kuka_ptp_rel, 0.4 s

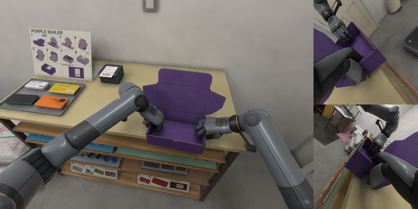R joints 14 31 -14 107 74 -76 -59, 530 -127 882, 15 21 -97, 9 97 22, 4, tips 16 39 121, 25 59 124, 6 60 124, -14 62 120. L joints 31 35 -35 101 67 -78 -53, 549 96 871, 15 10 -98, 9 99 11, 4, tips 17 -33 123, 24 -53 123, 6 -53 125, -13 -52 121. Torso joints 686. Base. Camera 131 13 1444, 70 11 -70, 15 -99 0

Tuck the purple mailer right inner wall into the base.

R: PTP_REL {A1 3.04, A2 1.37, A3 -5.24, A4 0.80, A5 -7.02, A6 -1.99, A7 5.58}
R: GRIP(0.5)
L: PTP_REL {A1 0.02, A2 -0.02, A3 0.00, A4 -0.08, A5 0.02, A6 0.00, A7 -0.04}
L: GRIP(0.0)
